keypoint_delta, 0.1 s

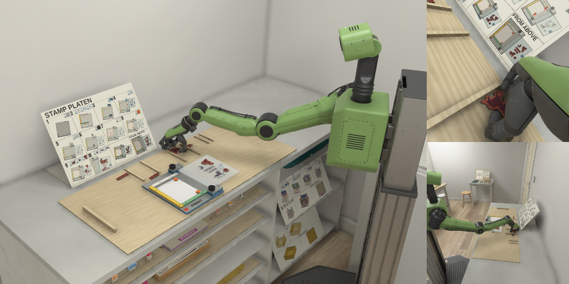R -150 1065 1811, 0 100 0, -97 0 23, 26, tips 17 18 107, 16 75 108, 6 43 74, -10 40 66. Base. Camera 1067, 1 49 87, 100 -2 0

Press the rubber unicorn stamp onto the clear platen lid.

R501501501495500500504500498t500502500i500498500m500500500r500500500 B500500500
